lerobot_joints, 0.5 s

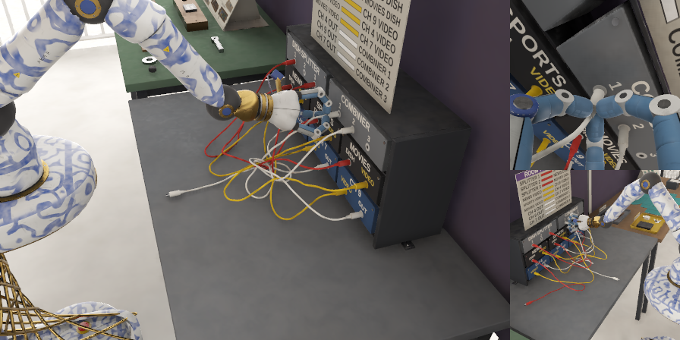R joints 19 43 12 103 -10 -38 58, 758 -82 1039, 96 -1 -29, 13 -87 48, 5, tips 0 -11 132, 9 5 132, -9 5 131. Torso joints 571. Base. Camera 316 -970 1628, 23 76 -60, 96 -29 -1
{"j1.pos": 18.6, "j2.pos": 42.7, "j3.pos": 11.6, "j4.pos": 103.4, "j5.pos": -10.5, "j6.pos": -38.1, "j7.pos": 57.8, "grip.pos": 4, "thumb_x.pos": 0.0, "thumb_y.pos": -11.3, "thumb_z.pos": 131.6, "index_x.pos": 8.7, "index_y.pos": 5.1, "index_z.pos": 131.8, "middle_x.pos": -9.3, "middle_y.pos": 5.3, "middle_z.pos": 131.5, "t1.pos": 570.6, "forward.pos": 0.0, "left.pos": 0.0, "turn_left.pos": 0.0}

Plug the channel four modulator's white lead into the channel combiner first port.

{"j1.pos": 18.2, "j2.pos": 44.7, "j3.pos": 11.6, "j4.pos": 100.0, "j5.pos": -10.3, "j6.pos": -36.7, "j7.pos": 57.7, "grip.pos": 0, "thumb_x.pos": 0.0, "thumb_y.pos": -7.2, "thumb_z.pos": 130.1, "index_x.pos": 3.7, "index_y.pos": 2.5, "index_z.pos": 128.5, "middle_x.pos": -3.4, "middle_y.pos": 2.7, "middle_z.pos": 128.1, "t1.pos": 570.6, "forward.pos": 0.3, "left.pos": 0.0, "turn_left.pos": 0.0}
